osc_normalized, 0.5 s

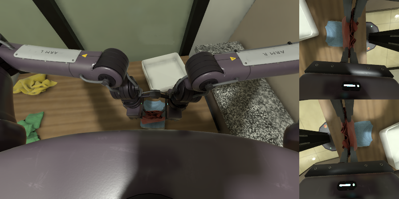R 296 -65 215, 1 23 -97, 100 -5 0, 7. L 300 30 215, -1 -22 -97, -100 5 0, 5. Base. Head 0 64. Camera 117 -1 723, 43 0 -90, 0 -100 0

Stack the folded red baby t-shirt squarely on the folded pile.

[-0.126, -0.006, -0.175, 0.003, 0.058, -0.001, 0.87, -0.122, -0.003, -0.173, 0.001, 0.065, 0.002, 0.87, 0.000, 0.000, 0.000, 0.000, 0.000]
